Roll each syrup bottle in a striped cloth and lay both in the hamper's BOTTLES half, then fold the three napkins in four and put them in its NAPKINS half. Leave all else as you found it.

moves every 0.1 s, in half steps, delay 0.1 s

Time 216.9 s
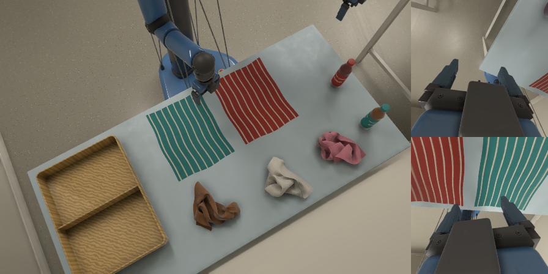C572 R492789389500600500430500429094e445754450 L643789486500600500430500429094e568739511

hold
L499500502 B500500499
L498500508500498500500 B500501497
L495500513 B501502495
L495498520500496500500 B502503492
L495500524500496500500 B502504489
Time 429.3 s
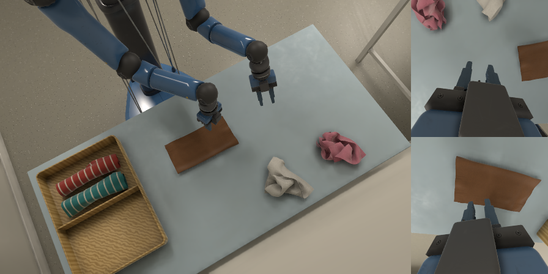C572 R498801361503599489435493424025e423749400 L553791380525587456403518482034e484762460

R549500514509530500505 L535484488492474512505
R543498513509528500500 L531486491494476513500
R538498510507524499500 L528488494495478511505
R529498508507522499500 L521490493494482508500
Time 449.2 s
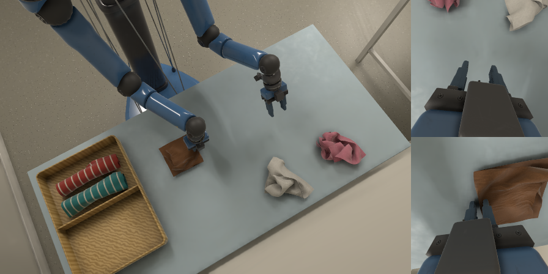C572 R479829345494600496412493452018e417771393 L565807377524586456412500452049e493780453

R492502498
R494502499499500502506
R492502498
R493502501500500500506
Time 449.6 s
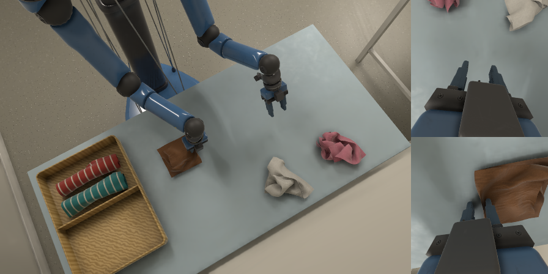C572 R478829345494600497412493452030e416772393 L565807377524586456412500452049e493780453

R491502500
R494504499
R491504500
R491500500
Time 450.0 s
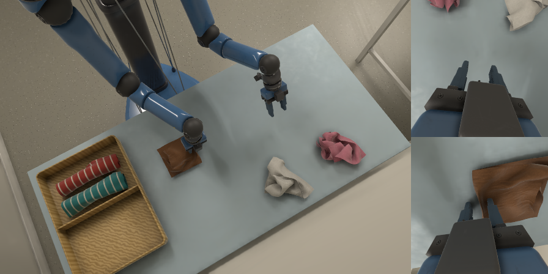C572 R477829345494600497412494452037e415772393 L565807377524586456412500452049e493780453

R494494499
R496484498
R500470500
R502464501
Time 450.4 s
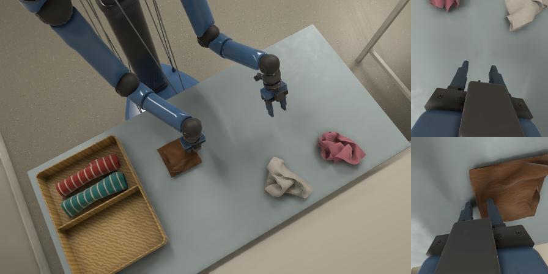C572 R475827344494600497412493452036e414772393 L565807377524586456412500452049e493780453

R502464501
R500474500
hold
hold
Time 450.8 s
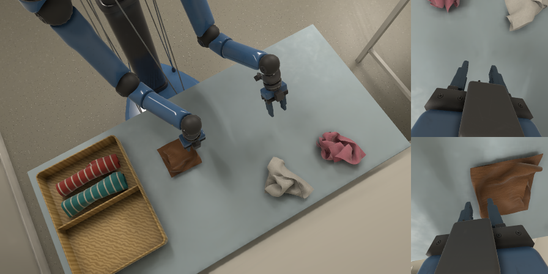C572 R476820344494600496412493452036e415772393 L565807377524586456412500452049e493780453

hold
R493506496502500496497
R487514491504498493500
R481520488504498493500
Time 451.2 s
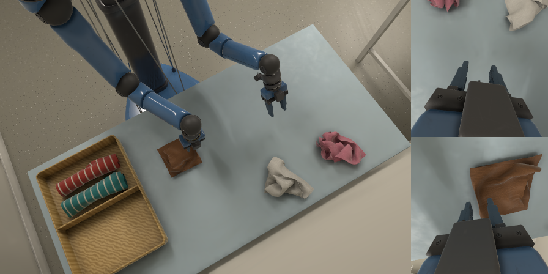C572 R475821344495600497412494452036e414772393 L565807377524586456412500452049e493780453

R483522489504498493500
R490522493
R497518496501500498497
R500514500
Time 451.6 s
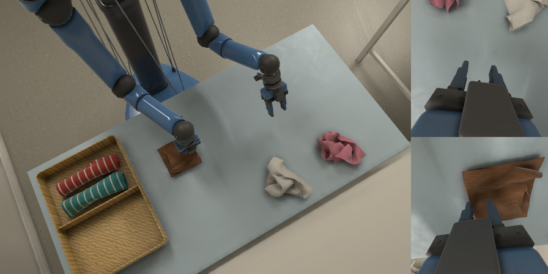C572 R472826342500600500413499451033e411774392 L565807377525586456412500452049e493780453

R499514502
R499512502
R500510500
hold
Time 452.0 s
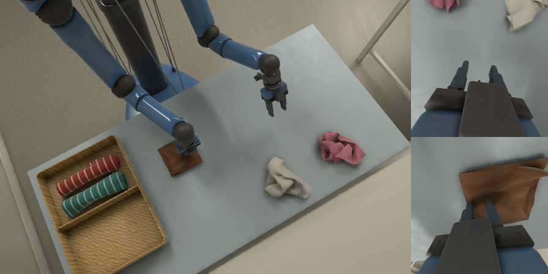C572 R472829342500600500413500451030e410774392 L565807377524586456412500452049e493780453

hold
hold
R500504500500500500492
hold
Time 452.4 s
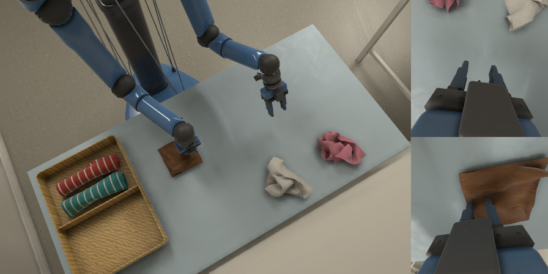C572 R472829342500600500413500451030e410774392 L565807377525586456412500452049e493780453

hold
hold
hold
hold
R500504500500500500496
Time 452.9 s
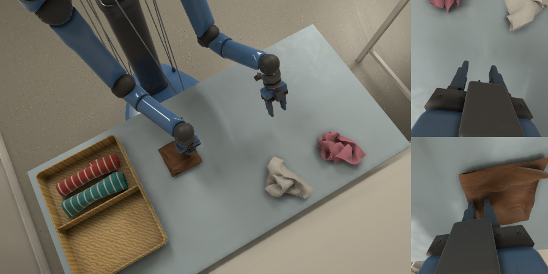C572 R472829342500600500413500451023e410774392 L565807377525586456412500452049e493780453

hold
R497504501500500500494
hold
hold
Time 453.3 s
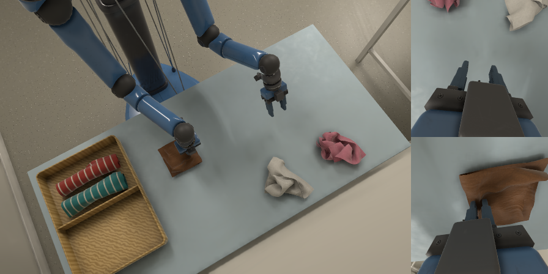C572 R472829342500600500413500451014e410774393 L565807377525586456412500452049e493780453

R500504500499500502495
hold
hold
R498506499502500501497
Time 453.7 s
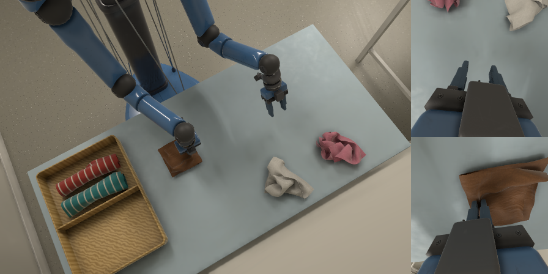C572 R472829342500600499413500451009e411774393 L565807377525586456412500452049e493780453

hold
R497504501500500500504
R497506501500500500495
hold
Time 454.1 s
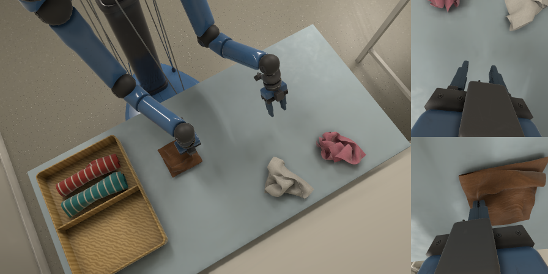C572 R472829342500600500413500451003e410774392 L565807377525586456412500452049e493780453

hold
hold
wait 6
R498506499500500500510
R496504498500500500509
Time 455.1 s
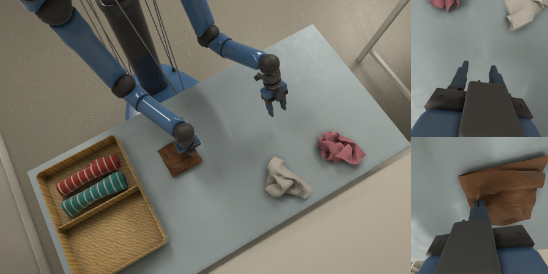C572 R472829342500600500413500451002e410774392 L565807377525586456412500452049e493780453

R492504498
R492504498500500500507
R493504496
R491504496499500502511
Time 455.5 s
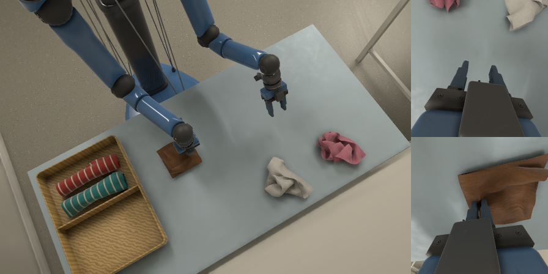C572 R471829341500600500413500451011e410774393 L565807377524586456412500452049e493780453

R491504496
R492502498500500500514
R497498501
R500494500502500501503
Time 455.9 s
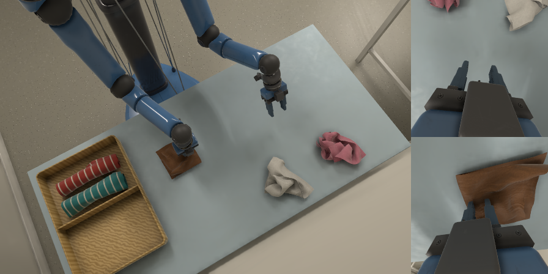C572 R470829341500600500413500451025e409775393 L565807377524586456412500452049e493780453

R502488501
R504484502500500500506
R504486504
R506488505499500502506
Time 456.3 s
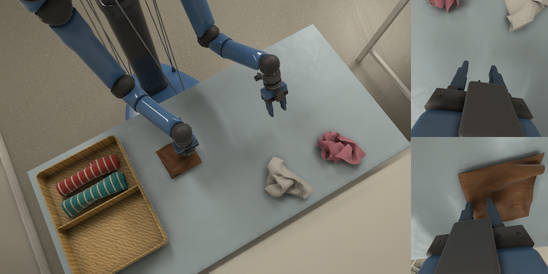C572 R471826341500600500413500451034e410774392 L565807377524586456412500452049e493780453

R509490504
R511492505499500502506
R511494505
R509494504
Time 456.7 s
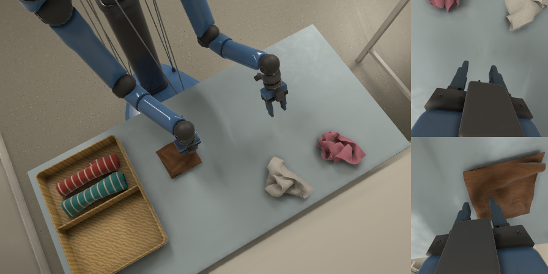C572 R472824342499600500413499451046e411774392 L565807377524586456412500452049e493780453

hold
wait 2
R498502499
R496506498
R495510497
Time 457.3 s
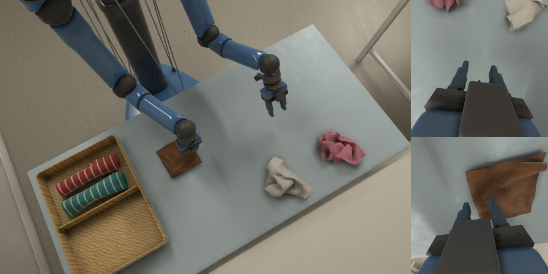C572 R473824342499600499413499451046e412773392 L565807377524586456412500452049e493780453

R495512497500500500503
R496512500
R496512500
R498510499
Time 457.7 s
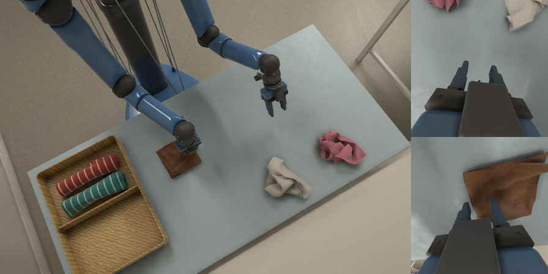C572 R472827342499600500413498451049e411774392 L565807377524586456412500452049e493780453

R500508500
R500506500
R500506500
R500506500
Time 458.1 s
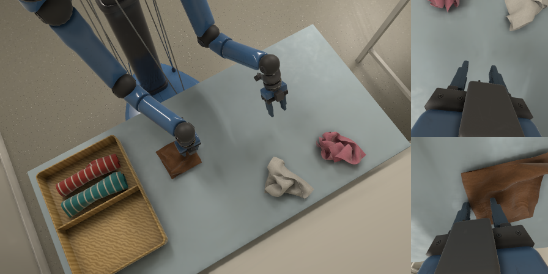C572 R472829342499600499413498451049e411774392 L565807377524586456412500452049e493780453

R500504500
hold
R500504500500500500493
hold
hold
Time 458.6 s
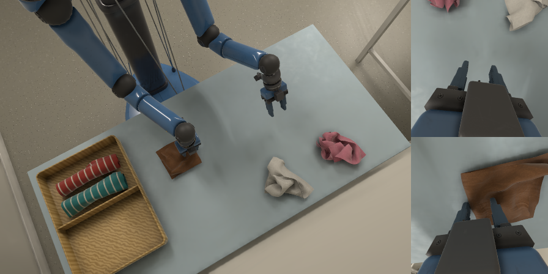C572 R472829342498600499413498451049e411774392 L565807377525586456412500452049e493780453

hold
hold
hold
R500504500501498498490
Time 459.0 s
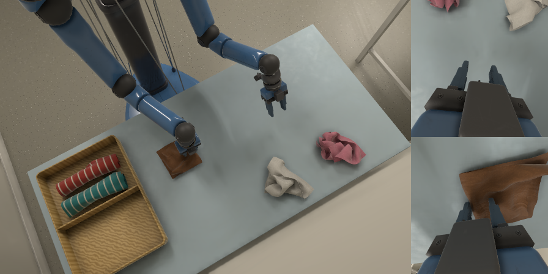C572 R472829342498600499413498451042e411774392 L565807377525586456412500452049e493780453

R498504499501498498490
R496506500500500500496
R494506499
R492506498500500500490
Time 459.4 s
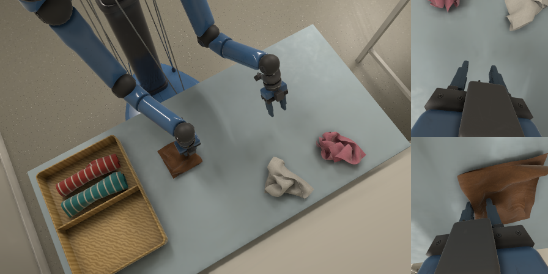C572 R472829341498600499413498451032e411774392 L565807377525586456412500452049e493780453

R493504496500500500490
R493506496503500499492
R493506496
R492506498500500500495
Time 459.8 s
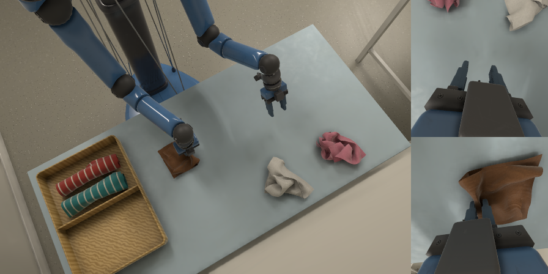C572 R470829341499600499413499451016e410774392 L565807377525586456412500452049e493780453

R492506498
R492506498500500500493
R490506497502500501493
R490506497502500501494
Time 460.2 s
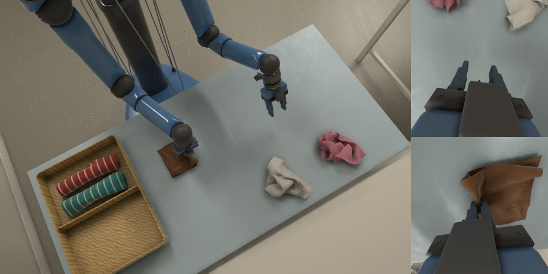C572 R469829340499600499413498451012e409775392 L565807377524586456412500452049e493780453

R493506496500500500494
R493506496500500500494
R490506497
R492506498
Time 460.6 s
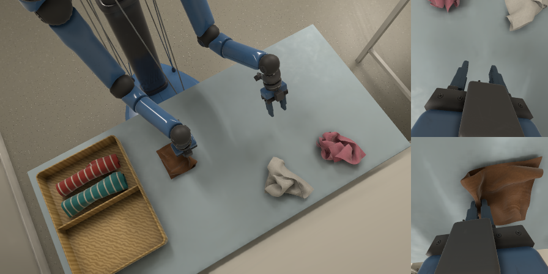C572 R468829339499600499413499450012e408775392 L565807377524586456412500452049e493780453

R494506499
hold
hold
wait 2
R496500500
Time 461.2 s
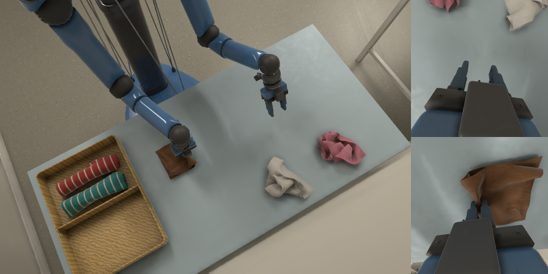C572 R468829339499600499413499451012e408775392 L565807377524586456412500452049e493780453

R494496499
R495488497
R496482496501500498500
R496478496
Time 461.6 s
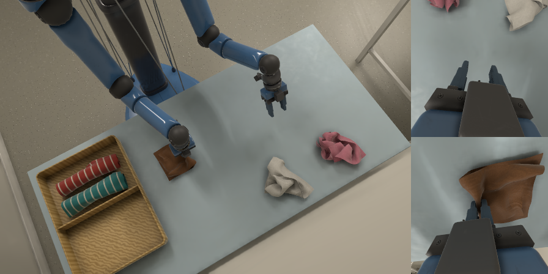C572 R467827339499600499413499451012e408775392 L565807377524586456412500452049e493780453

R493476496
R491474496
R490472493498500499500
R488468492
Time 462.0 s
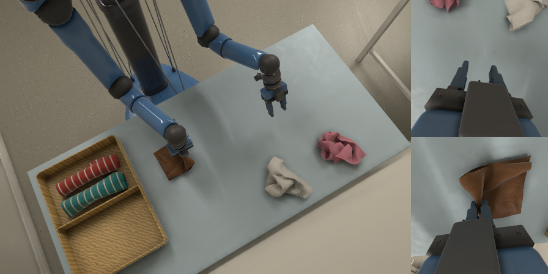C572 R465821337500600499413500451012e407775392 L565807377524586456412500452049e493780453

R485466490496500498500
R483464489
R483462489498500499500
R483460489496500498500
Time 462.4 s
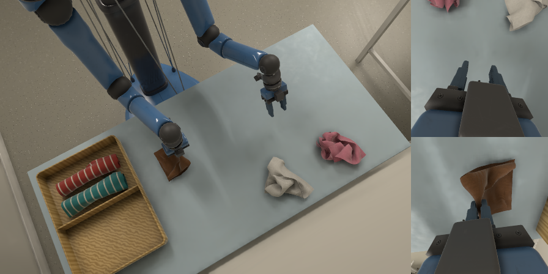C572 R462814335501600497413500450012e406776391 L565807377524586456412500452049e493780453

R482460487496502498500
R479456483495506497500
R479450478494508495500
R485458481494508495500
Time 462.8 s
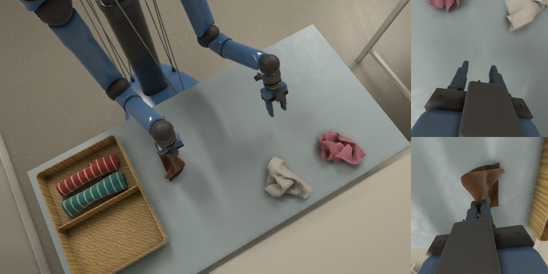C572 R458805332504600494412500453012e405775390 L565807377524586456412500452049e493780453

R492480489
hold
R500500500
R500500500498500499500
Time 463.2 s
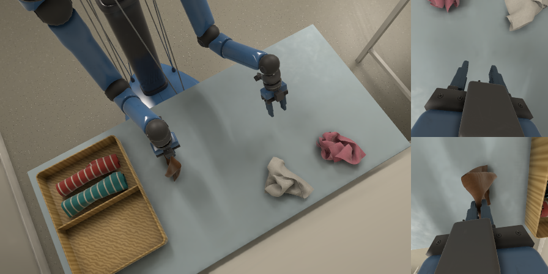C572 R456801330505600492410501455012e404775389 L565807377524586456412500452049e493780453

hold
hold
hold
hold
R498490495495506497500
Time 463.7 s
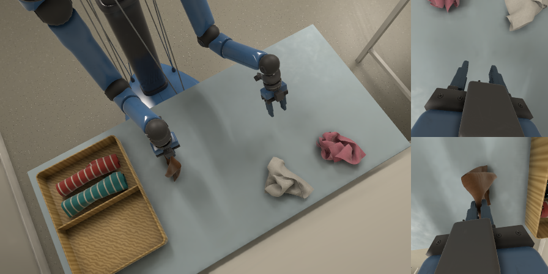C572 R456801330506599491410501456012e404775389 L565807377525586456412500452049e493780453

R497480487488512492500
R494472481484514487500
R492466476482516487500
R491464473483518485500
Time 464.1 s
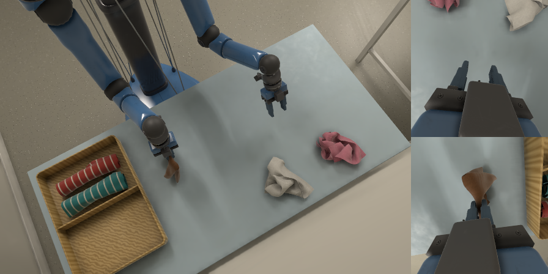C572 R456797327510598483408503462012e403776390 L565807377524586456412500452049e493780453

R492464471483520485500
R493468474488522485500
R493472474492522485500
R494472472495522484500
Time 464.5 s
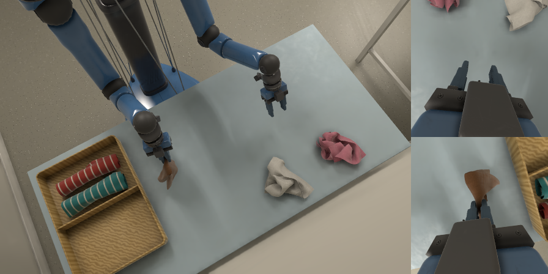C572 R454789321518594470404510476012e400777391 L565807377524586456412500452049e493780453

R495470470496524482500
R495472470496524482500
R493472470495524484500
R493472470495524484500
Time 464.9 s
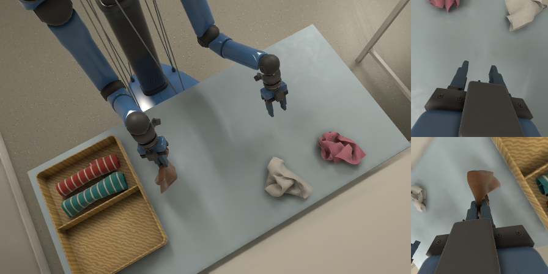C572 R452783314524589462403524495011e400777388 L565807377524586456412500452049e493780453

R494474468495524484500
R493476465496524482500
R491478464496524482500
R488482465497524483500
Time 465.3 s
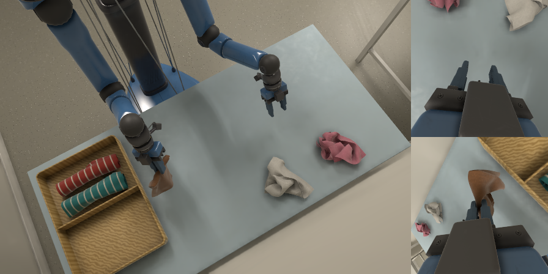C572 R451778307527585455407535510011e399776387 L565807377524586456412500452049e493780453

R486486461497524483500
R480490456498524481500
R472494448500526478500
R465496440501526476500
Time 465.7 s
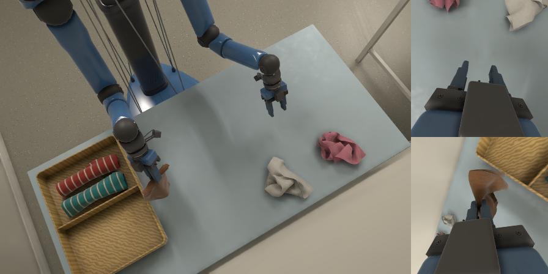C572 R448775299529581449416547526011e398775384 L565807377524586456412500452049e493780453

R460494437501526476500
R456496435501526476500
R454496432501526476500
R453494429503524477500
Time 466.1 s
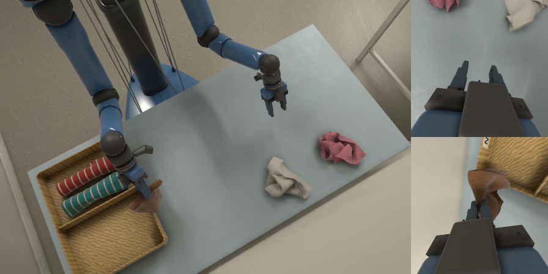C572 R438774283533575443435562544011e393773378 L565807377524586456412500452049e493780453

R450496430502524479500
R447496431501522480500
R447498433500518482500
R444500434498512486500
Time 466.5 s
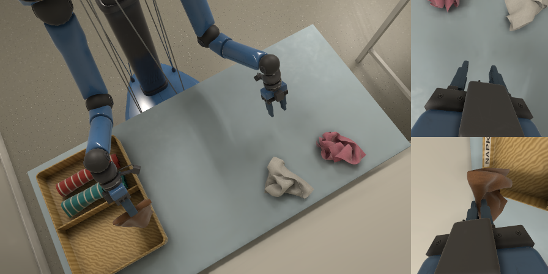C572 R429773269535571439452570554011e389771372 L565807377524586456412500452049e493780453

R437506435498508490500
R431510432497506492500
R430514429496504494500
R433518433498504495500
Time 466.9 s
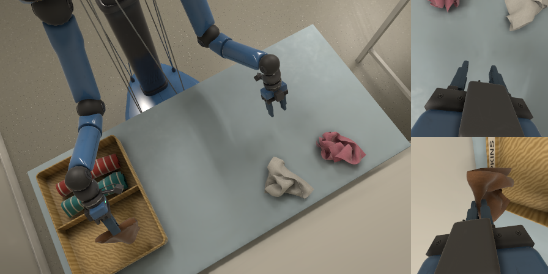C572 R413775252536567435463574556011e382764362 L565807377524586456412500452049e493780453

R436518436498504495500
R441520443497504496500
R449520454
R463524466498502499500
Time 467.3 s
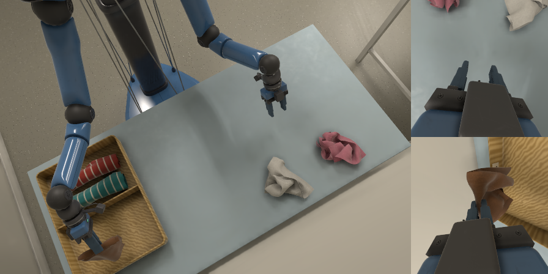C572 R400780238537565433468576556011e376757355 L565807377524586456412500452049e493780453

R474530476
R479534480500500500500
R481532484
R486528488
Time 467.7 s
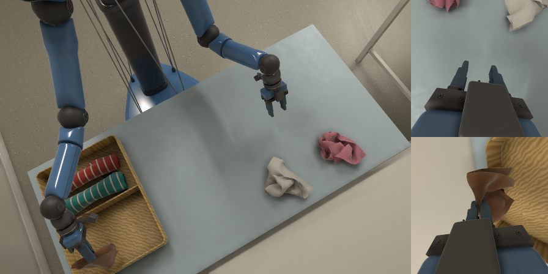C572 R394785233537564433468577556011e374754352 L565807377524586456412500452049e493780453

R489522490
hold
hold
R499498502
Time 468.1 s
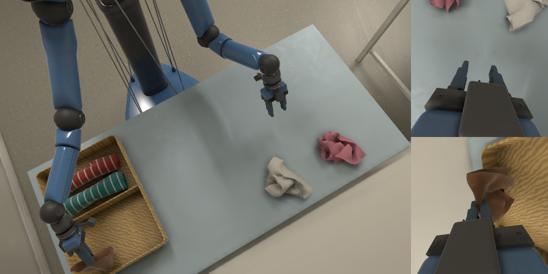C572 R392790231537564433468577556011e373752350 L565807377525586456412500452049e493780453

hold
R500500500
hold
hold
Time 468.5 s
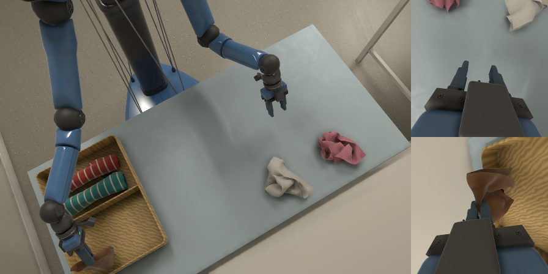C572 R392790231537564433468577556011e373752350 L565807377524586456412500452049e493780453

hold
hold
hold
hold
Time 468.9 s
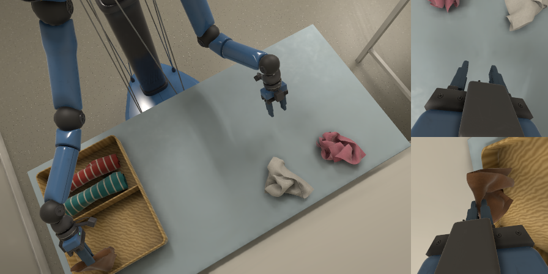C572 R392791231537564433468577556011e373752350 L565807377524586456412500452049e493780453

hold
R507498495
R513498487498500499500
R522498479
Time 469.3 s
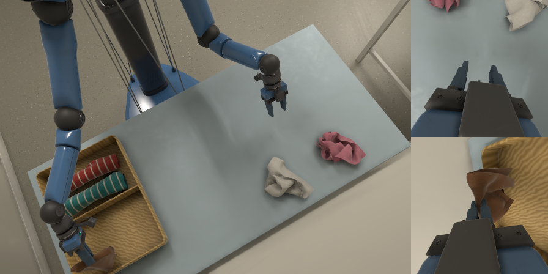C572 R393790230537564433468577556011e373751350 L565807377525586456412500452049e493780453

R524500479496500498500
R522500479
R514502485498500499500
R504504496
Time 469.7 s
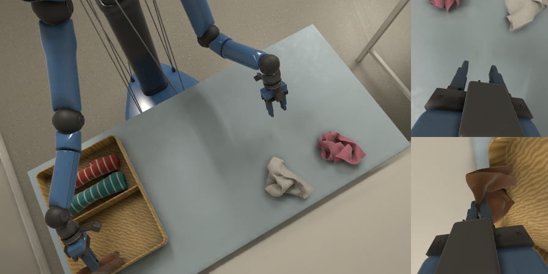C572 R398791225538562432469578554011e376744344 L565807377524586456412500452049e493780453

R496512507502500501500
R490520515504500502500
R487522518505500503500
R483522525507500504500
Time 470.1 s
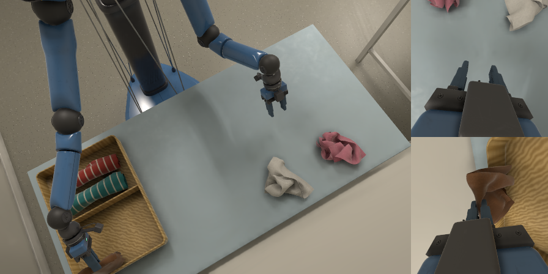C572 R397793226537563432469577555011e375745345 L565807377524586456412500452049e493780453

R478520529509500504500
R476520535509500504500
R477522537511500505500
R476528539514500507500
